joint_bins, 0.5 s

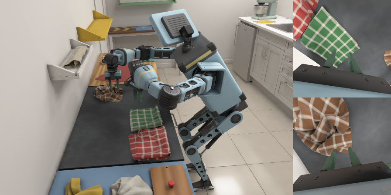R joints 129 3 -87 51 91 -97 138, 641 -42 893, 0 -3 -100, -100 0 0, 38. L joints 127 47 -78 111 -82 103 -82, 482 217 925, 1 0 -100, 55 -84 0, 38. Torso joints 304. Base. Camera 481 1492 1600, -4 -88 -46, -100 6 -4

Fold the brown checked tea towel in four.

122 110 129 105 122 132 188 89 129 133 130 136 131 129 137 88 128 128 128 128
